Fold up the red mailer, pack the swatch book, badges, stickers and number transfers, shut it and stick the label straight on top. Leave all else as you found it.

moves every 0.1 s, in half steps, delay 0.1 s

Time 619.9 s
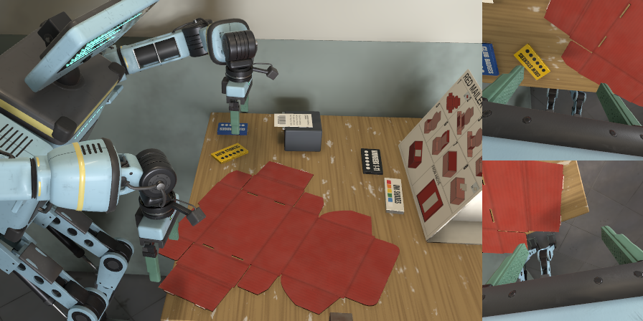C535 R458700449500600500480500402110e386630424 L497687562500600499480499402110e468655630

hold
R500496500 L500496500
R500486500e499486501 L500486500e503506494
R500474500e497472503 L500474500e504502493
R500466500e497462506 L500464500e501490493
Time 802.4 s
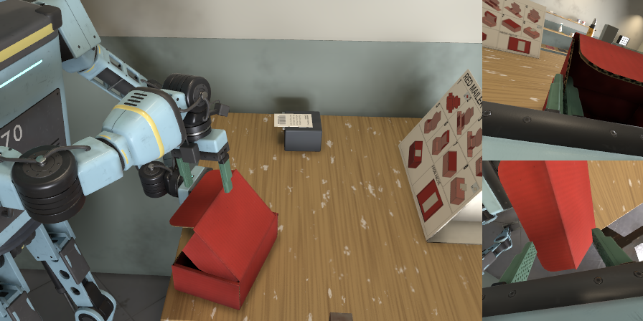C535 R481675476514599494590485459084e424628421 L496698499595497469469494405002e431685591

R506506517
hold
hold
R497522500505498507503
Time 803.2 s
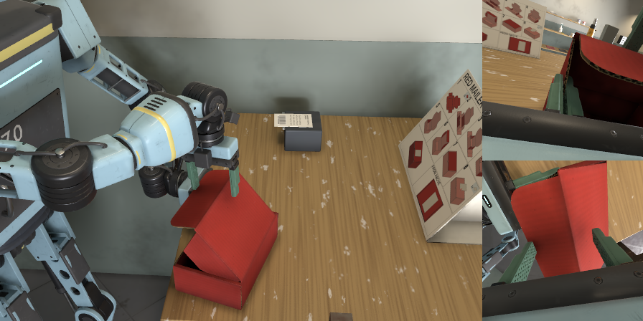C535 R483685483504600498593495463082e425634431 L496698499595497469469494405002e431686591

L501492499500500500540
L500490500500500500528
L494492503
L471492511
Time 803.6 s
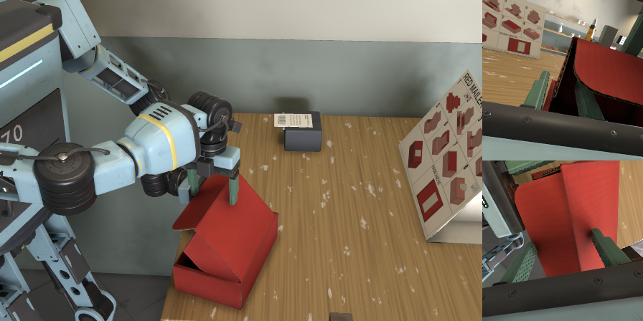C535 R482688483500600500593500463082e424636432 L496697499595497469469494405046e431685591

L444494520
L430496523
R499500501500500500479 L439496523500500503500e479496527
R500502500 L483498525505506513500e502474537
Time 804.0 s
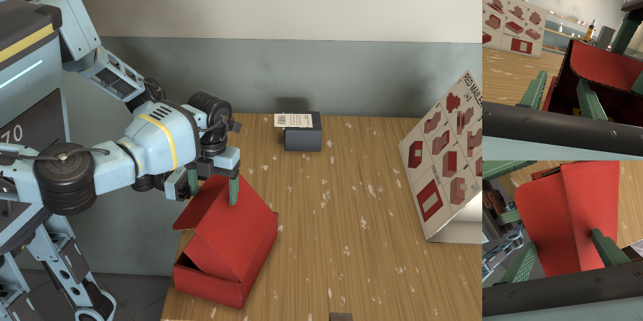C535 R482688483500600500593500463082e424636432 L486696502595497469469494405046e427686595

R500504500 L528500528508510524500e523450546
R500506500 L548502530511512529500
R503506500 L550498532513514531500
L550498532511512532500
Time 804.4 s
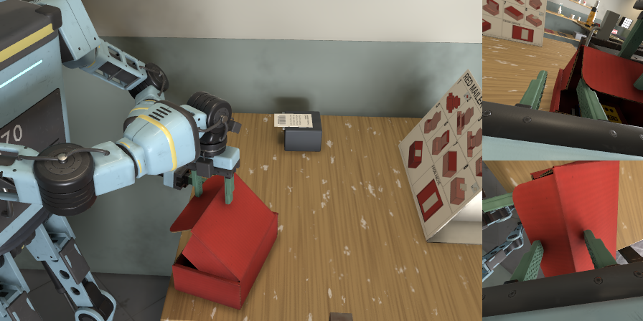C535 R482688483501600500593499463062e424636432 L487696508592513463464494407046e430676605

R497508500500500500500 L548498530511512532500
R500508500 L547500532511514532500
R501508499 L547500532511512532500
R501506499 L546500533513512533500
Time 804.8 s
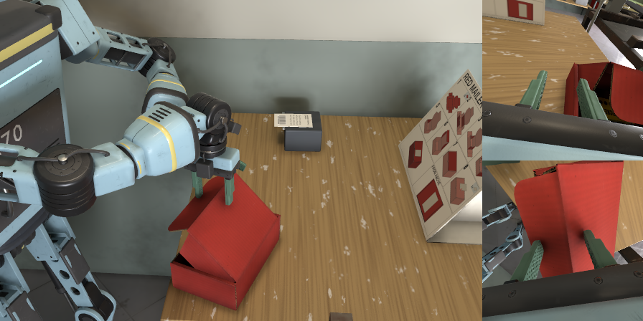C535 R482689483501600500593499463062e424636432 L498695515582537457456493411046e435661613

R501506499499500499496 L544502529513512533494
R500508500 L541504505509510535500
R497508500500500497500 L540510480506508535494
R499508499498500496500 L538512467505506537500
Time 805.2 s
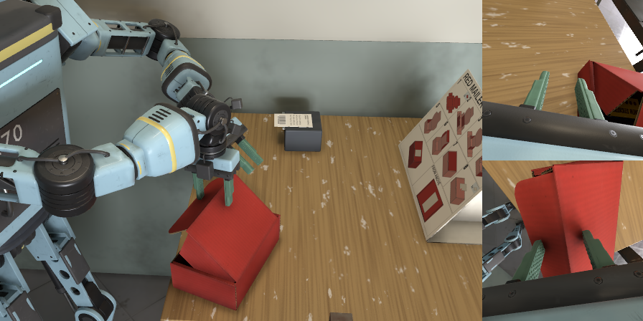C535 R482690483502600499593498463058e424637432 L508695520566559454451489414040e440649615

R499506499497500494500 L538510467505504537494e553486448
R499506499497500494500 L538508467505506537500e551486444
R499506499498500496500 L538508467506506535494
R500506500498500496500 L537508466506506535500
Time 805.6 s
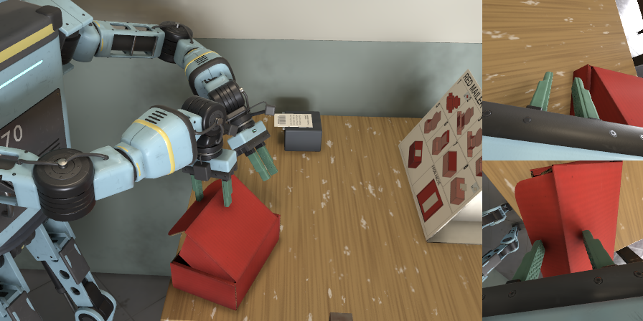C535 R482691483506600498593494463058e424638430 L517698513546576454451478415030e451647604

R499508499498500496500 L535510467505504537494
R499508499498500496500e500496494 L535508467505504537500
R499506499497500494500 L534508463506506535494
R500506500 L523514451504506534500
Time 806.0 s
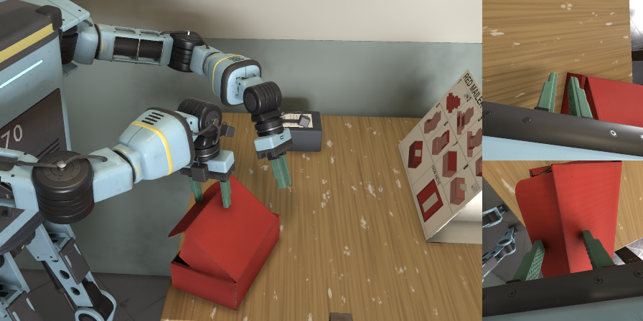C535 R482693483509600497592490463058e424638429 L525699505521587456455469416018e461647587

R500506500498500496500 L511524440506502532496
R499506499498500496500 L494530427504500528500
R497506500498500496500 L479536419504500522497
R497506500498500496500 L474538425505500518500
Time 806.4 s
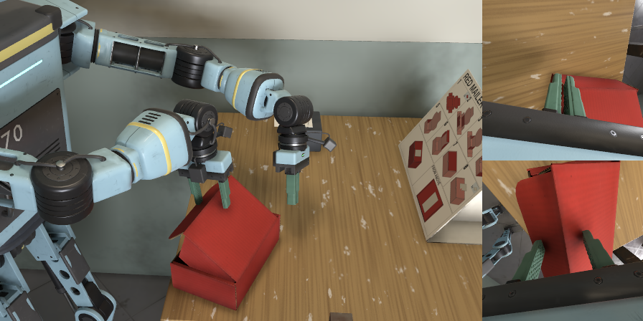C535 R481693483512599495592487463058e424638428 L527704492498591458461461417006e467647561

R500506500498500496500 L477532436504500514500
R500504500498500496500 L482528443502500513500
L477524457502500510500
R500502500 L472518469
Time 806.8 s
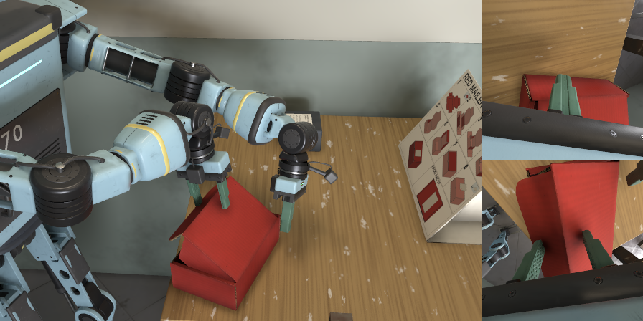C535 R481694483516599494591483463058e423638427 L522711477486591460466458416000e465648538

L471514482
L469514483
L481510488
L493504493
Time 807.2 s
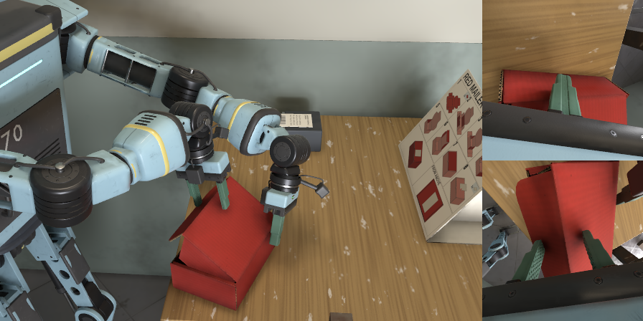C535 R481694483516599494591483463058e423638427 L515715471485591461467458416000e464651540

hold
hold
hold
hold
R501506501495506487494
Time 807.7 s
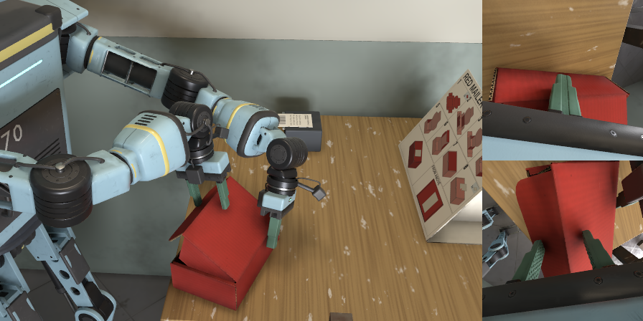C535 R481694483516599494591483463058e423638427 L514715471484591461467458416000e464652540

R504510501489510476489
R506512500489508474500
R506510500490504475485
R503514500490500475500
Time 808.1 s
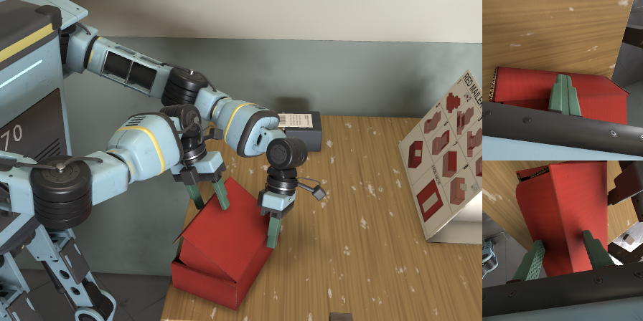C535 R482696483531594486585466460058e423639426 L514715471484591461467458416000e464652540

R500516500489500476483
R499514501491500483500
R500510500494500489497
R500510500495500490500
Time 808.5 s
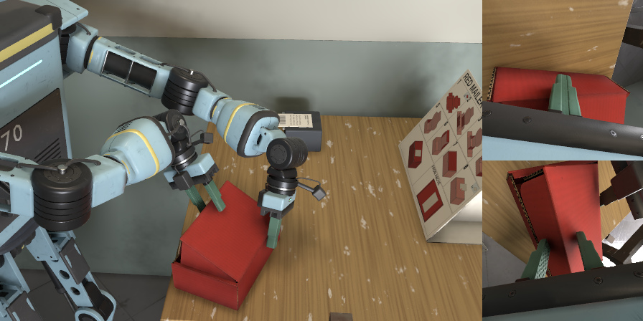C535 R481699483544587479579451463040e423640426 L514715471485591461467458416000e464652540

R500512500495500490503
R497514500495500493500
R497514500498500496500
R496516502498500496500
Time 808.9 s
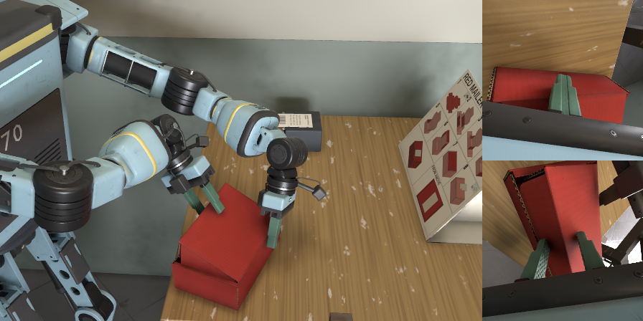C535 R481701484550584477576445465043e423641427 L514715471484591461467458416000e464652540

R496516502
hold
R500504500500500500500
hold
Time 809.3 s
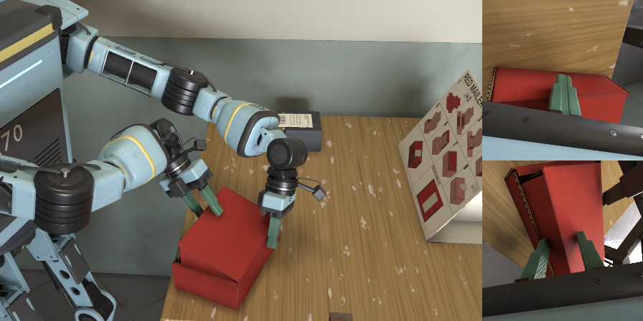C535 R480703484551582476574443465043e423643427 L514715471484591461467458416000e464652540

hold
R497504500500500503504
R494508503502500504512
R492506503508500515500
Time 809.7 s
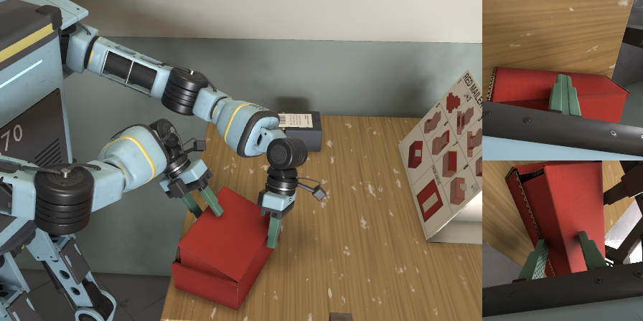C535 R480704484551583476575444465053e422643427 L514715471484591461467458416000e464652540

R490502505513500528510
R486504506516500533500e500496497
R485504508516500533507
R485510508514500532500
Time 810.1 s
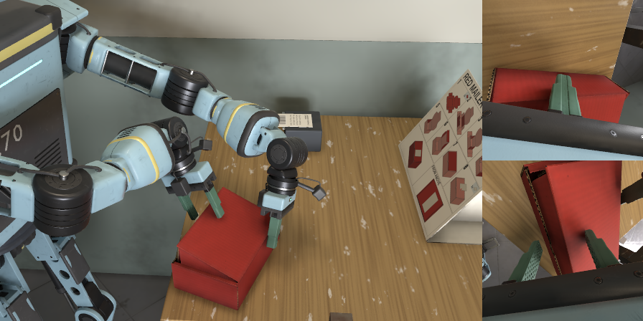C535 R477704485534593484584463460071e422643427 L514715471485591461467458416000e464652540

R486518506511500526494
R490524505508500518500
R499526501506500511490
R504522498
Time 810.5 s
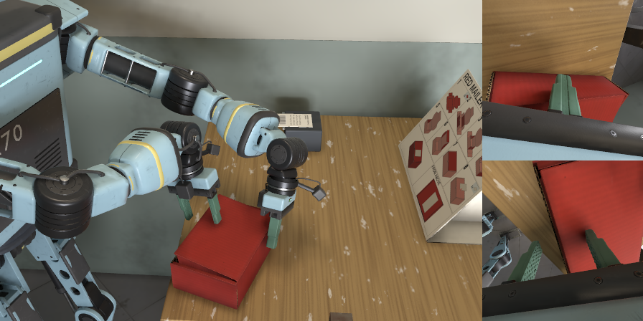C535 R475708486517598492589481458060e422645428 L514715471484591461467458416000e464652540

R504518498 L500500500
R506516497
R507514495500500500483
R508508494
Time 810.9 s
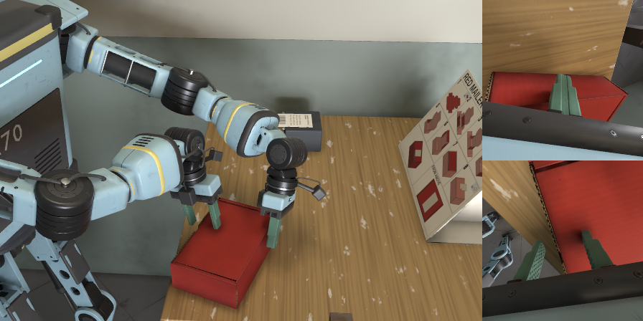C535 R476712486516598493589482458050e421647429 L514715471485591461467458416000e464652540

R506504497
R508504494
R511502494
R508502494
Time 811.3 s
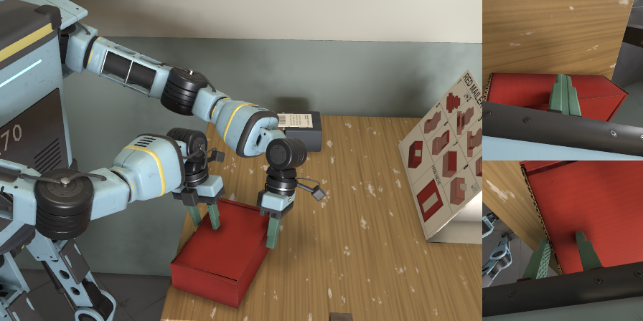C535 R478711485516598493589482458039e421647429 L514715471484591461467458416000e463652540

hold
hold
R499490499500500500511 L511486497
R496478499500500500461 L521468495500500500526
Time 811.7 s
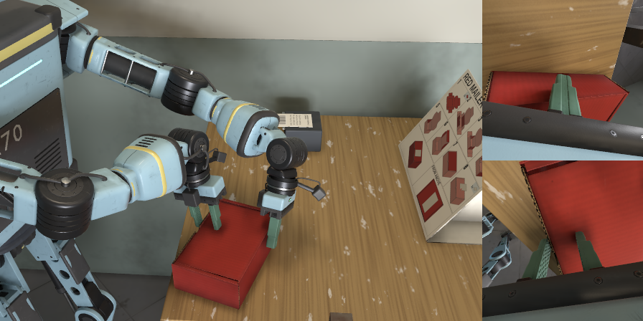C535 R478711485516598493589483458039e421647429 L514715471484591461467458416000e464652540

R496464499 L525440512500502497500
R496460496 L523426534501504496500e521462543
R497456494 L516430547501512487500
R498460490503502500500 L509448546500520479500
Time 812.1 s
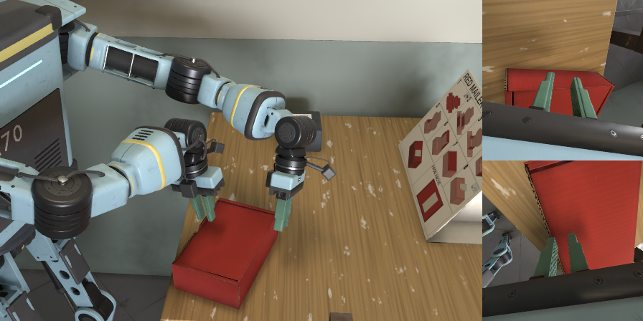C535 R477703484516598493589483458010e422644427 L520701475487591461463459416026e466645542

R502466483508504500500 L503464541500524476500
R506474476511506499500e496486466 L499472534503524476500
R509482476513506501500 L497478530503524476500
R508488480514506499500 L497480530500526476500
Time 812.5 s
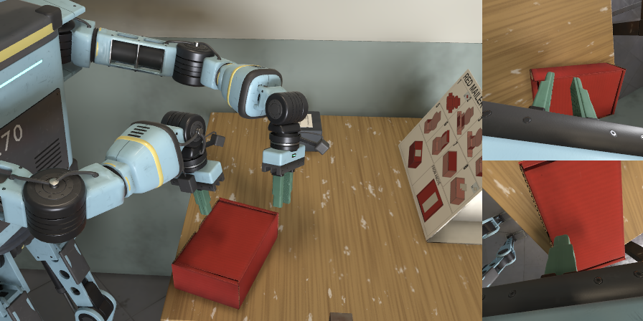C535 R478696480517599499588485454000e422641421 L520693483498593464442469425026e468642558

R508494480514506499500 L499484531500524476500
R510494480514506499500 L499482531502524474500
R510496480514506499500 L497480530502524474500
R509498478514506499500 L499482528502524477500
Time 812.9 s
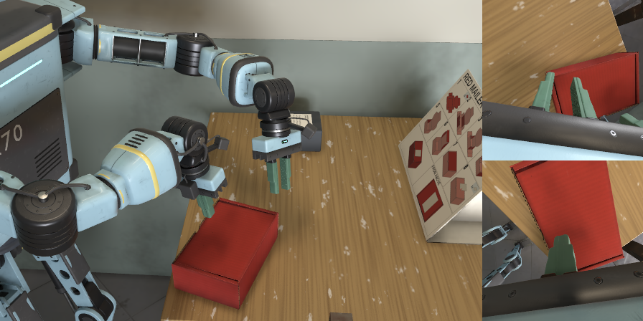C535 R480695475517598509585490449000e420642414 L520689490509593464424483437026e467641569

R509498478514506499500 L497482530503524476500
R509498481514506499500 L497482533502524474500
R509498481513506498500 L498484538503524476500
R510498480513506498500 L499484545504522474500
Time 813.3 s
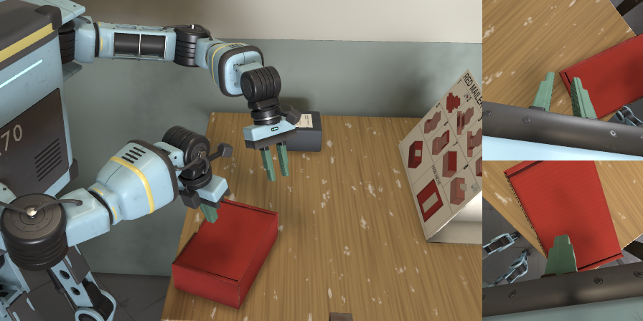C535 R482694471519597518583495444000e417644408 L519685497520591463412500452026e465639580

R510496480515506498500 L499488558509520473500e478486563
R509498478515508498500 L496494572511516473500e471484571
R509498481514506499500 L497502589514508475500
R509496481514506499500 L498508601516500477500
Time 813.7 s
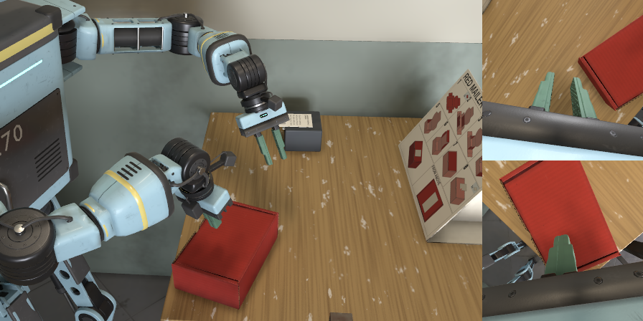C535 R484693466521594528579500439000e414647402 L519682511534588466409522465026e460637594

R510496480514506499500 L499512605517498478500
R510498480514506499500 L499512605519498476500
R510496480514506499500 L499510605520498478500
R509498478514506499500 L497510605519498479500
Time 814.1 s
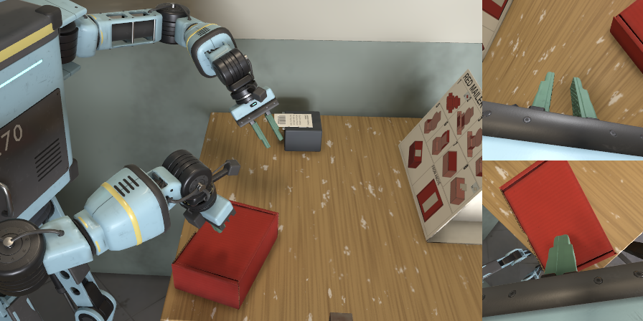C535 R486693462523590537577506436000e411649399 L518685535550584478415543469026e450635610

R510496480514506499500 L497510605517498478500
R510496480513508498500 L498510606517498478500
R510496480514506496500 L499510605517498478500
R510498480515506498500 L499510605519496476500
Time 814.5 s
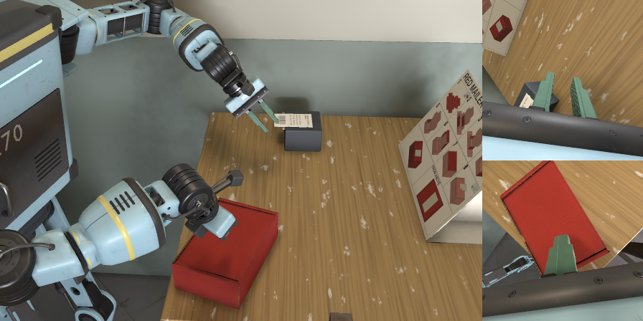C535 R489691457526586545573512433000e408651395 L518687558564576490424560475026e437632622

R510498477514506499500 L497508605520496478500
R510496480514506499500 L497508605519498479500
R510496480514506499500 L498508606519498476500
R510496480514506499500 L497508605519498476500
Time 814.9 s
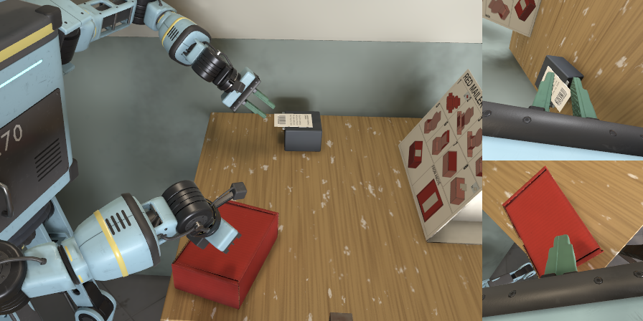C535 R491691453529580553570519432000e405654393 L518689581576565502436575483026e425628630

R510496480514508499500 L496506602517498478500
R509496481513506498500 L498504595516498479500
R505498488 L497504560511498485500
R503500494503502500500
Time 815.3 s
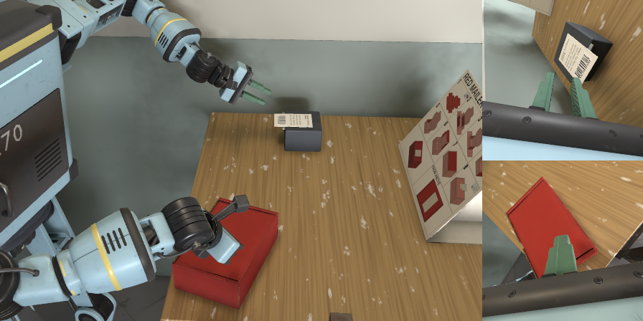C535 R493690448532574559568525431000e403656391 L517690603585551510449586493026e416623635

L501500501
hold
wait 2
R499500501
R500500503 L501498499
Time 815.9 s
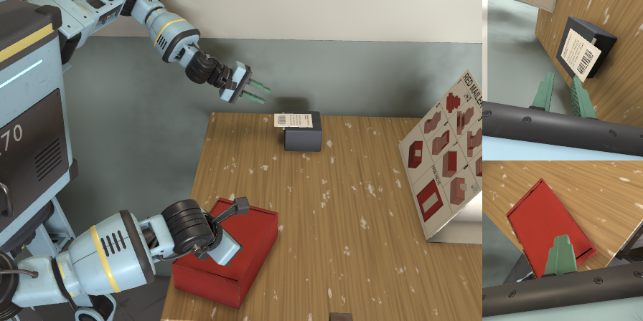C535 R493690448533574559567526431000e402656391 L517691604586550511451587493026e415622635

R500500503
hold
hold
hold
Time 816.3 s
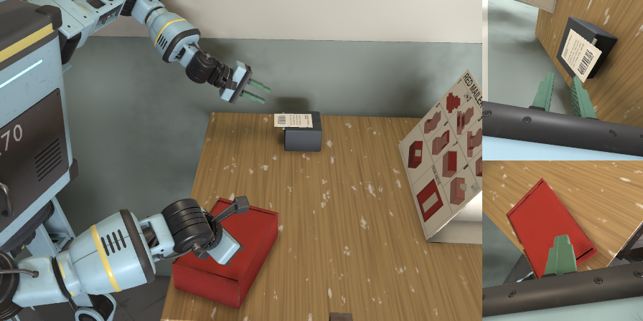C535 R493690448533574559567526431000e403656391 L517690603586550511451587493026e415622635

L503530497
L505560494
L507574493
L511568494
